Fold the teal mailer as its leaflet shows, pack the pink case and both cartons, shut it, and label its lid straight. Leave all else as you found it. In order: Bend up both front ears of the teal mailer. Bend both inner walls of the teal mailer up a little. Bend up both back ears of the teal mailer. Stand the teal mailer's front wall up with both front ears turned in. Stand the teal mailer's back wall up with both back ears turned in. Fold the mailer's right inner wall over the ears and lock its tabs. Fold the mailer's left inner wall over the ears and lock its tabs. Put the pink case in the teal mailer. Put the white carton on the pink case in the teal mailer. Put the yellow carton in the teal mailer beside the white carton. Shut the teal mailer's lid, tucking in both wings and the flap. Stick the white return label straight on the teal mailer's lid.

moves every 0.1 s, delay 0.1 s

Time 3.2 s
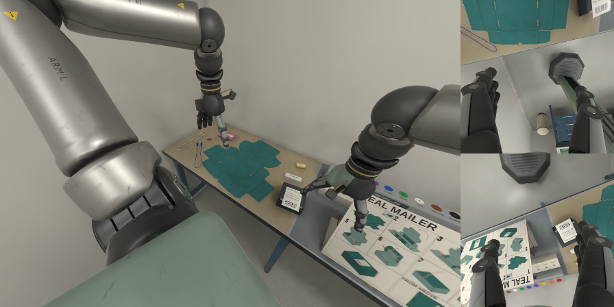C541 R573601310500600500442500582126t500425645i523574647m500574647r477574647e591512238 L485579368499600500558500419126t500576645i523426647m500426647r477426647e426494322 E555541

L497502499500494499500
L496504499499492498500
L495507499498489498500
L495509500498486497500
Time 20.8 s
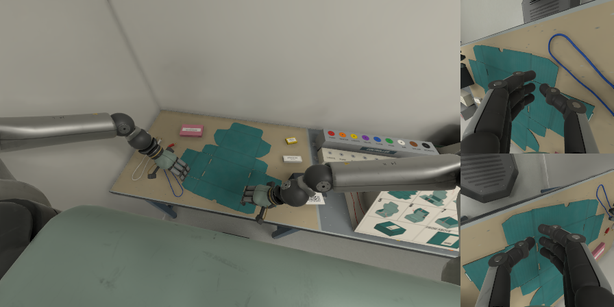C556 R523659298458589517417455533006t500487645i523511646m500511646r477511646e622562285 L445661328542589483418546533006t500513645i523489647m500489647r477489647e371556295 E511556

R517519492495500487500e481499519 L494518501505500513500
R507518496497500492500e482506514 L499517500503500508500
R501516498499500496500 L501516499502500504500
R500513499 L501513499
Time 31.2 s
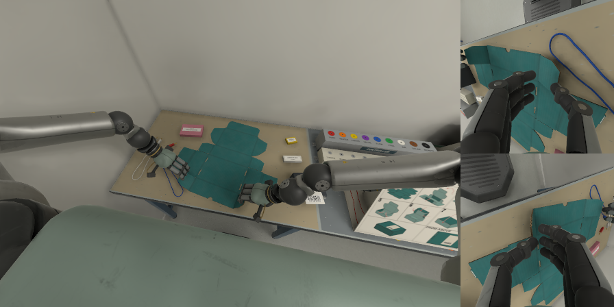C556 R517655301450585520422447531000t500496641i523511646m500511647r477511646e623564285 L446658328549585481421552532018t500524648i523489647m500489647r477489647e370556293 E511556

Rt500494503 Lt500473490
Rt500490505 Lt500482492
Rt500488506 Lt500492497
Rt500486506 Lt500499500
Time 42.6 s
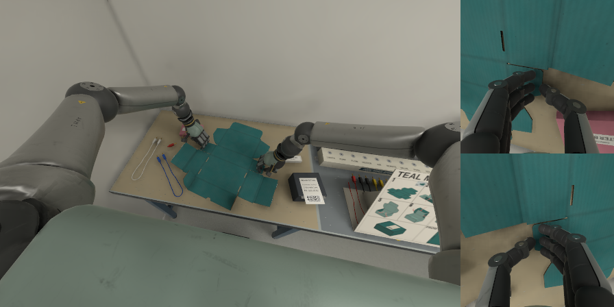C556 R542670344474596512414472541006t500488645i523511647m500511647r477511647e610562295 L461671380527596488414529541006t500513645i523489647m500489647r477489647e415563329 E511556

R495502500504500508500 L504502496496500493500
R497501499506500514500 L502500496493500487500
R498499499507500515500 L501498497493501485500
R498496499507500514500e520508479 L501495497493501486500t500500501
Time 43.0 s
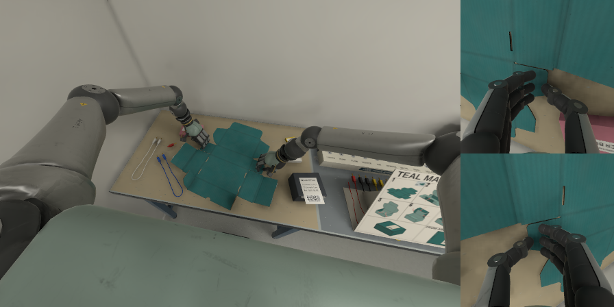C556 R541668344461590519419456539009t500484646i523511647m500511647r477511647e618565288 L462670379540590481419544539011t500517646i523489647m500489647r477489647e415566329 E511556

R497492499505500511500t500501500 L501492497495500489500
R496487500503499507500 L503487497497500493500t500496500
R493481501t500505498 L505481495t500494499
R490477503t500507498 L510477493t500492498
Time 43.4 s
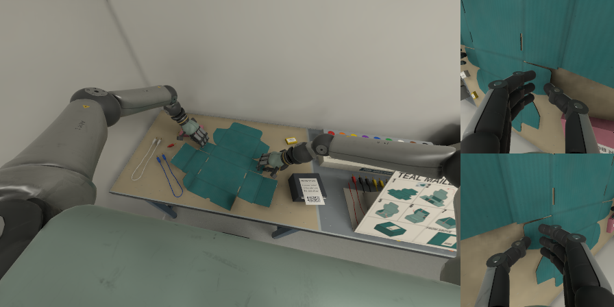C556 R540664343452585522423447537014t500479648i523511647m500511647r477511647e623565283 L462666378548584477424554536015t500521648i523489647m500489647r477489647e414565328 E511556

R486477505t500510497 L515478491t500489497
R483480507501500502500t500512496 L518481489t500488496
R485488506t500514496 L515490491t500486496
Rt500515495 Lt500487496
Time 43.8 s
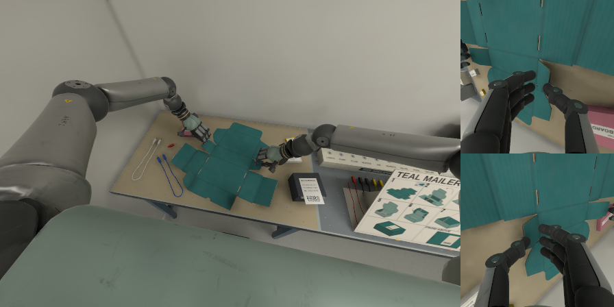C556 R536656346452585523424447536010t500484646i523511647m500511647r477511647e622562286 L467657378548585478424553537007t500513645i523489647m500489647r477489647e410561328 E511556

Rt500511496 Lt500492497
L502504497t500498499
Rt500500501 Lt500503502
Rt500496503 Lt500506503
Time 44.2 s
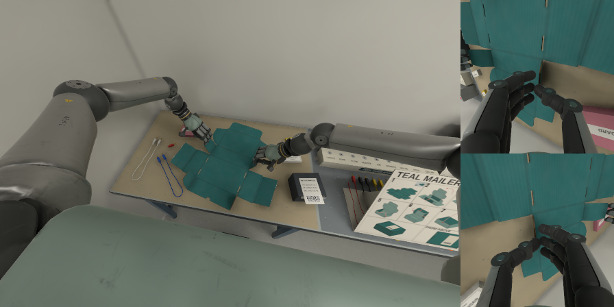C556 R535656346451584523424446536000t500497640i523511647m500512647r477511647e621562285 L467658377549584477424554536000t500503641i523489647m500488647r477489647e411561328 E511556

Rt500493504 Lt500508504
R500503499t500491505 L500503497t500509504
R508510495t500490506 L492510501t500510505
R516518491t500488506 L483519506499500499500t500511505
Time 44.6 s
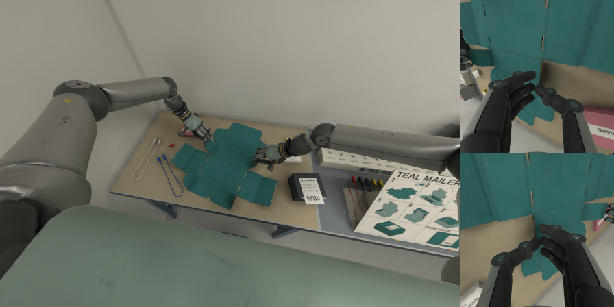C556 R537657346451584523424446536000t500496641i523511647m500512647r477511647e623562285 L466659378549584477424554536000t500507642i523489647m500488647r477489647e411562328 E511556

R519521489501500503500t500487506e511508486 L480521507498500497500t500511505
R518518490503500505500t500489505e513510483 L481519507497501495500t500508503e523515505
R514515492503500505500t500496501 L486514505498500495500t500502500e522516504
R506513494502500505500t500501499 L494511500499500496500t500498499e519517502
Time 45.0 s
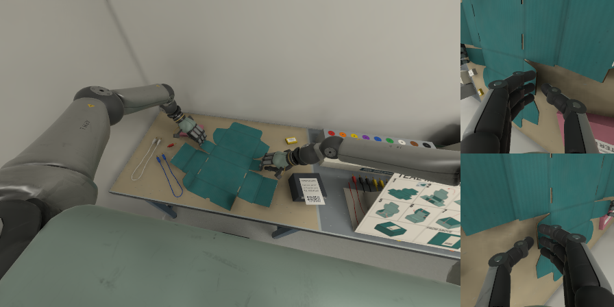C556 R544665341446581525427441535010t500484647i523511647m500511647r477511647e627566276 L458667381554580474428560534010t500517647i523489647m500489647r477489647e419568329 E511556

R497507499t500503498 L503507495t500496498
R491502503t500503498 L508503494500500499500
R489497504 L509497494
R491492504 L508492494
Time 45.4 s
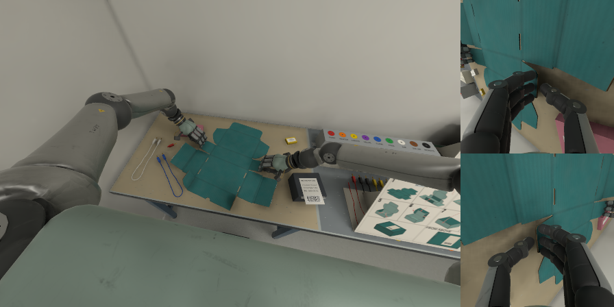C556 R541667343444579526429439534007t500487645i523511647m500511647r477511647e626568278 L460669379556579473429562534007t500513645i523489647m500489647r477489647e419570329 E511556

R491484504499500497500 L510483494501500503500
R489479505498500495500 L512478492502500505500
R483478507498500495500 L516477490503500505500
R479480509498500496500t500501500 L520480489502500504500
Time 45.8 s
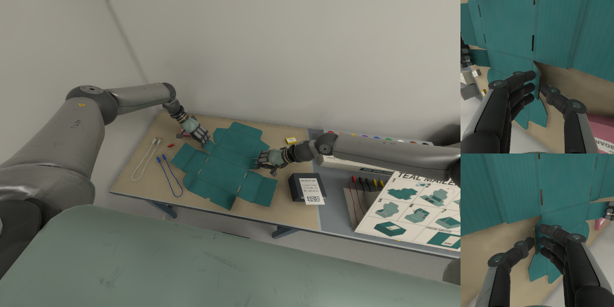C556 R536659345449583524426444536007t500487645i523511647m500511647r477511647e623564283 L466661377551582476426557536007t500513645i523489647m500489647r477489647e411563327 E511556

R476485511499500496500 L524484488501500503500
R476490512499500497500e477492523 L525490487501500503500t500499500
R475496511499500498500 L525496486501500502500
R476501510499500498500 L524501487501500502500
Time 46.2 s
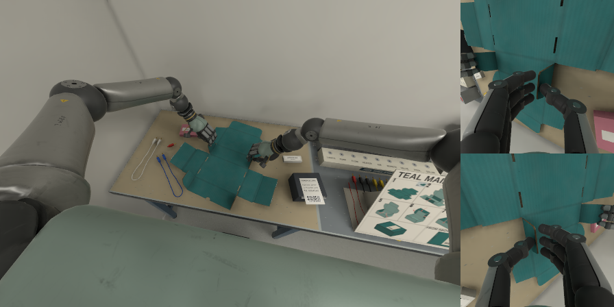C556 R526654350453585522423448537007t500486645i523511647m500511647r477511647e614560292 L476656372547585477423552537007t500514645i523489647m500489647r477489647e409561326 E511556

R477506509499500498500 L524505487
R479511509t500502500 L523510487501500501500
R481515508500500499500t500502499 L520515489t500498499
R484518506 L517519491500500501500
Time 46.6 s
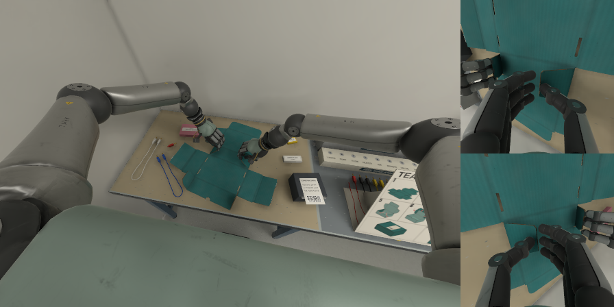C556 R516659355455587521422450538006t500487645i523511647m500511647r477511647e603564299 L486661367546586478422550538007t500513645i523489647m500489647r477489647e412564327 E511556

R489520504 L511520494
R494519502e487511504 L507518496
R498512500 L503512497
R500502499 L501502498
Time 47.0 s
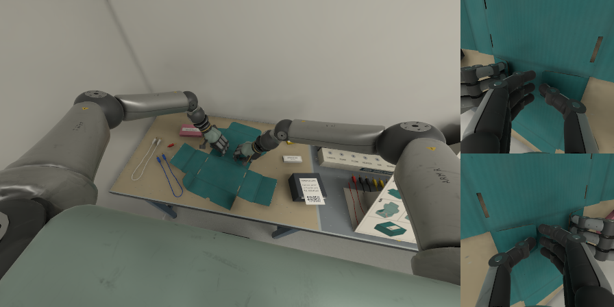C556 R513667356455587521422450538004t500489644i523511647m500511647r477511647e598569301 L489669365545587478422550537005t500511644i523489647m500489647r477489647e416569328 E511556

R504488497499500497500t500499501 L497487499502500502500
R509475495498500495500t500498501 L493475502503500505500t500501501
R514471493498500496500t500498501 L486472506502500504500t500502501
R520476490498500497500 L480476508501500503500
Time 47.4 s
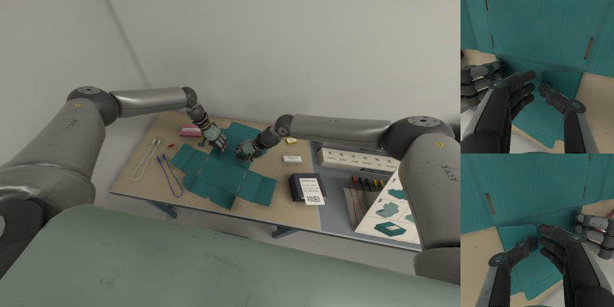C556 R516659355459589519419455538005t500488645i523511647m500511647r477511647e601563301 L486661367541589481420545539005t500512645i523489647m500489647r477489647e413564328 E511556

R524483488499500498500e518483492 L477482510501500503500
R526489487499500498500 L475489511501500502500e497488501
R527494486498500497500 L474495512501500503500
R528495485498500496500 L471495512502500504500
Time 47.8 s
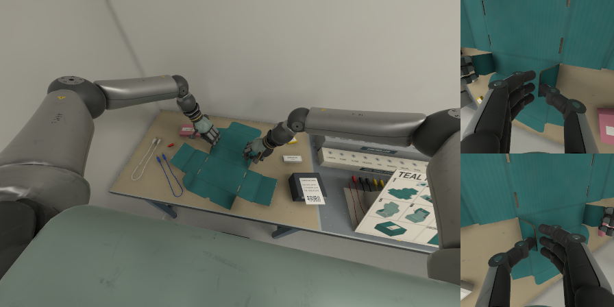C556 R527653350463591518418459539006t500487645i523511647m500511647r477511647e609556296 L475655372537591482418541539006t500512645i523489647m500489647r477489647e410558327 E511556

R530487479498500496500 L466486508502500504500
R529476474498500496500 L463476505502500504500
R517481482 L477481501
R505493493 L492493499
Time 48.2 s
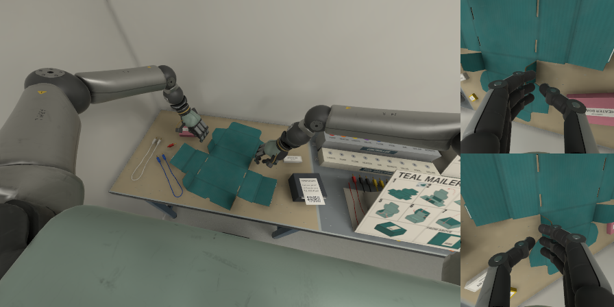C556 R538647341468593516416464540006t500487645i523511647m500511647r477511647e618551290 L461648376533593485416537540006t500513645i523489647m500489647r477489647e404553325 E511556

L500500500500500501500
R500501501
hold
hold
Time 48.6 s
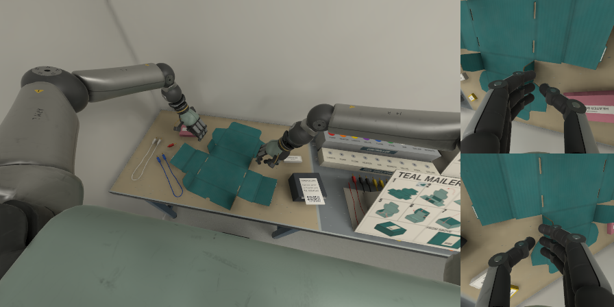C556 R538647341468593515416464540006t500487645i523511647m500511647r477511647e617550289 L461649376532593484416536540006t500513645i523489647m500489647r477489647e405553325 E511556

hold
R500498497 L499498497
L499498497
R501499498
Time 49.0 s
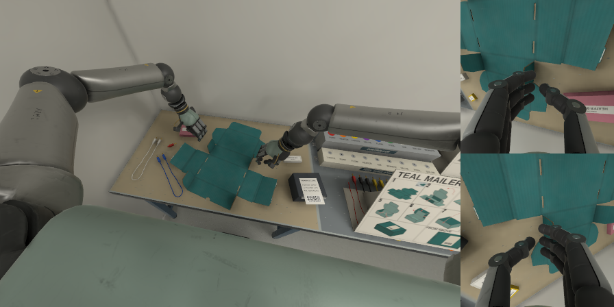C556 R538647341468593515416464540006t500487645i523511647m500511647r477511647e618550290 L461648375532593485416536540006t500513645i523489647m500489647r477489647e404552325 E511556

hold
hold
R500499499
R495498499500497499500t500497500i500503500m500503500r500502500 L500499495
R482494498499490497500t500494500i500506500m500506500r500506500 L497498486500500499500
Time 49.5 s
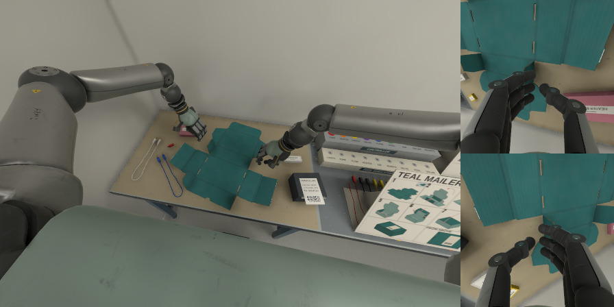C556 R538647340468593515416465540006t500487645i523511647m500511647r477511647e617550290 L461648375532593485416536540006t500513645i523489647m500489647r477489647e403552324 E511556

R472491497499484496500t500490500i500510500m500510500r500509500 L493498478499500498500
R468490497499482495500t500488500i500511500m500511500r500511500e466487524 L491498475499500498500
R468491496499482494500t500487500i500512500m500512500r500512500 L492498475499500498500
R470492496500482494500t500487500i500512500m500512500r500513500 L493498476499500498500
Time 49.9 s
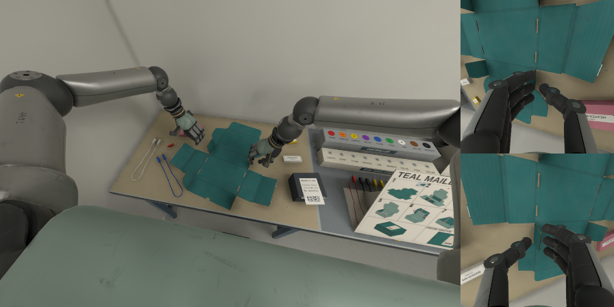C556 R527643339472596506406471519025t500478645i523521646m500521647r477520647e603545300 L458648366535592484417538540006t500513645i523489647m500489647r477489647e394553318 E511556

R471493497500482495500t500487500i500512500m500512500r500513500 L494498476499500498500
R474495499500482496500t500487500i500512500m500512500r500512500 L495497476
R477498499500482496500t500487500i500512500m500512500r500512500 L494498476499500498500
R478501499501482496500t500487500i500513500m500513500r500512500 L494498476499500498500e486497487
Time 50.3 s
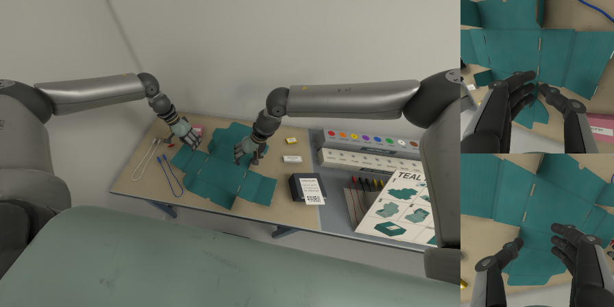C556 R514641339478598499403478492053t500464645i523534647m500534647r477535647e588542307 L456647356537591483418541539006t500513645i523489647m500489647r477489647e386554312 E511556

R480503500502482496500t500487500i500513500m500513500r500512500 L494498476499500498500e486499488
R482505501502482496500t500488500i500511500m500511500r500511500 L494497476e486502487
R483506501502482497500e467496506 L493498476499499498500e485501486
R484506501502482497500 L494497476
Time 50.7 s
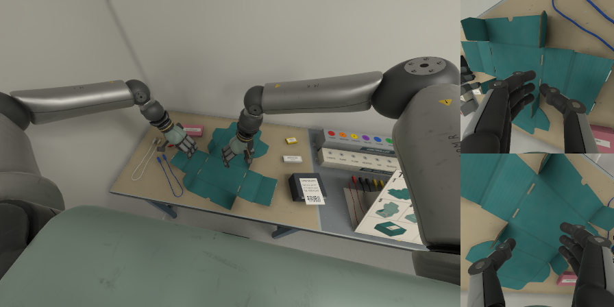C556 R506643339485599496406484469077t500452645i523547647m500547647r477547647e577541310 L453647347539590482419543539006t500513645i523489647m500489647r477489647e380553307 E511556

R484507501502482497500 L494498476499500498500
R484508501503482497500 L494499475
R484508502503482497500 L494498476499500498500
R484507502503482497500 L494498477499500498500
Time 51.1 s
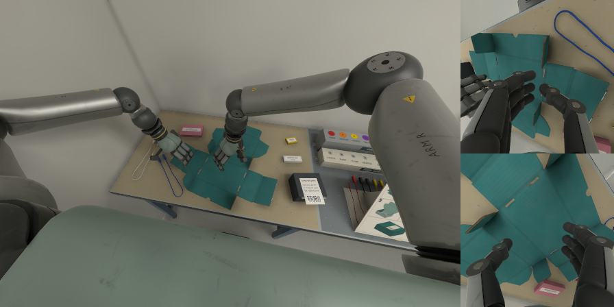C556 R498647340491600496420491441085t500448645i523550647m500550647r477551647e561540311 L450646336542589481420546538006t500513645i523489647m500489647r477489647e372553296 E511556

R484508502502482497500 L493500479498500498500
R484509501502482497500 L494504483498500497500
R485512501503483497500e475516499 L495508489499500497500
R486520501503484497500e478529499 L496509494499500497500
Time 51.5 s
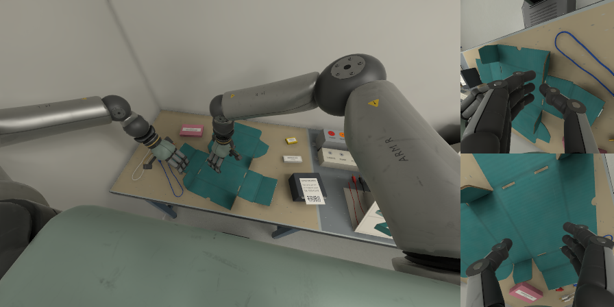C556 R491651342497600498439497421085t500447645i523550647m500550647r477551647e549543311 L447648328546586479422550536006t500513645i523489647m500489647r477489647e369554291 E511556

R489529500502487498500e481536499 L497509497498500498500
R495535499501493499500e485536498 L497509498499500498500
R499533499e490533497 L498508498499500498500
R501524498e495526497 L501509496
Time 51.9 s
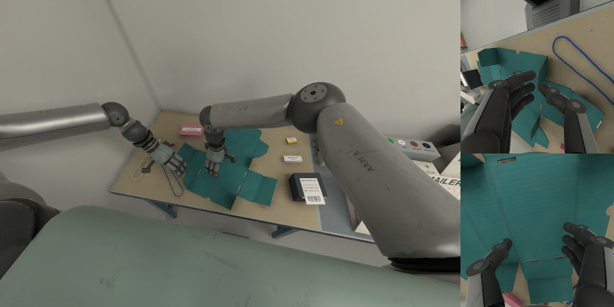C556 R487665342500600499452499412086t500447645i523550647m500550647r477551647e543558310 L445652327549584477424554535006t500513645i523489647m500489647r477489647e369556290 E511556

R501516498e497518497 L504509497
R502513498 L505509497
R501511499 L508507496
R501511498 L515502493501500501500
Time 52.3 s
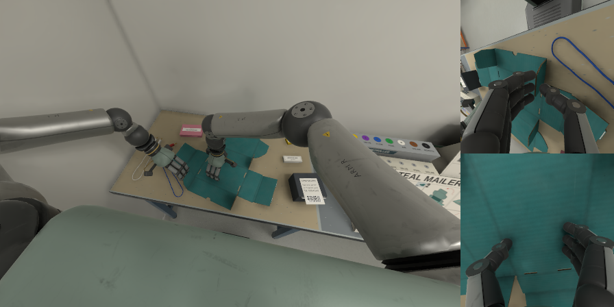C556 R487671343499600499452499412086t500447645i523551646m500551646r477551647e542562310 L447656326549584477424554535006t500513645i523489647m500489647r477489647e370557293 E511556

L521499491
L524500490501500502500
Rt500501500 L524503489501500502500
L524507489501500502500
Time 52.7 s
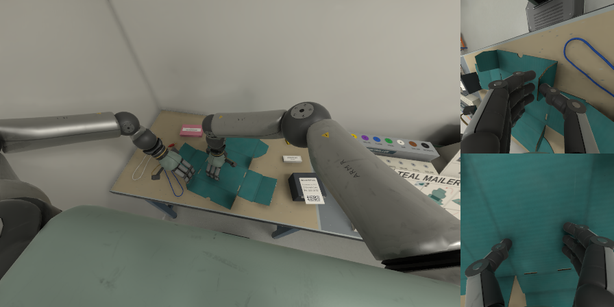C556 R487671343499600499452499412086t500447645i523551646m500551646r477551646e542563311 L455657322547585478423552536006t500513645i523489647m500489647r477489647e372559296 E511556

L522512490501500502500e511504515
R501511498 L519516491
Ri500500501 L515519493
Rm500500501 L510520495
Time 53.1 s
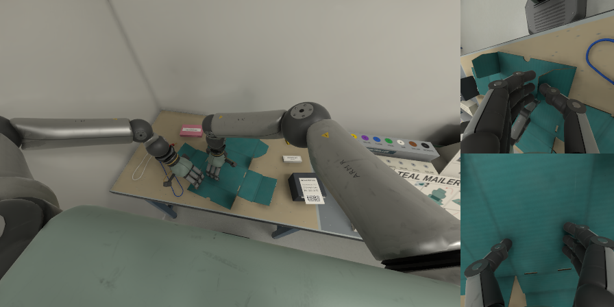C556 R487671343499600499452499412086t500447645i523551646m500551646r477551646e542563310 L464663318545587479421550537006t500513645i523489647m500489647r477489647e377562302 E511556

L506517497
L502510499
Rr500499501 L499498500501500501500
Rt500500501 L496484502502500503500
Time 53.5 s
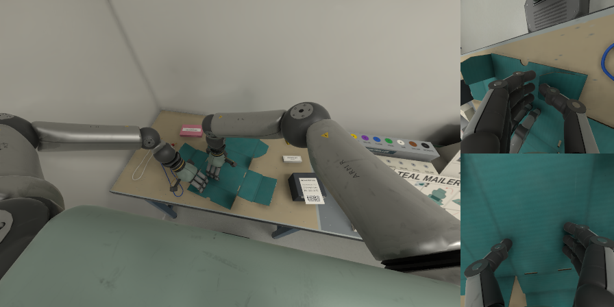C556 R487671343499600499452499412086t500448644i523551646m500552646r477552646e542563310 L466669317545587479421550537005t500511644i523489647m500489647r477489647e378564304 E511556

Rr500498501 L491473505502500505500
Rm500499501 L484473508501500504500
L479479509501500503500
L476485511501500502500
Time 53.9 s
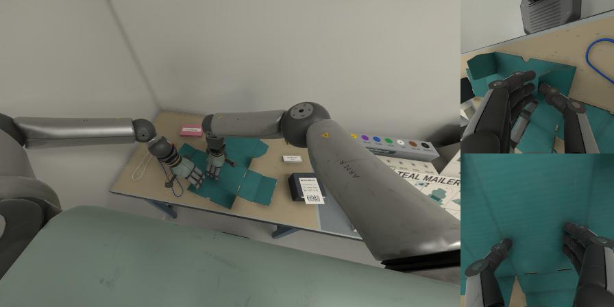C556 R487671343499600499452499412086t500447645i523551647m500551647r477552647e542563311 L460659320540590482419544538006t500512645i523489647m500489647r477489647e374559300 E511556

L474490513
L472496514499500499500
L475499512499500498500
L487500506499500498500
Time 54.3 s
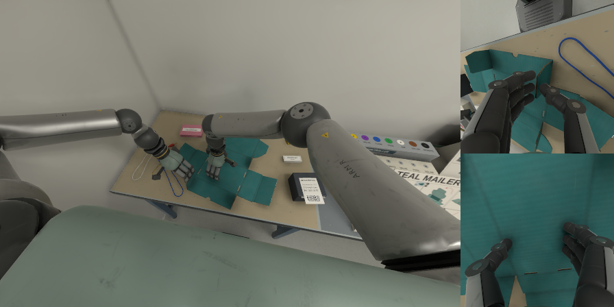C556 R487671343499600499452499412086t500447645i523551647m500551647r477551647e542563311 L449656325540590482419544538006t500513645i523489647m500489647r477489647e370557294 E511556

hold
hold
Rr500498501
hold
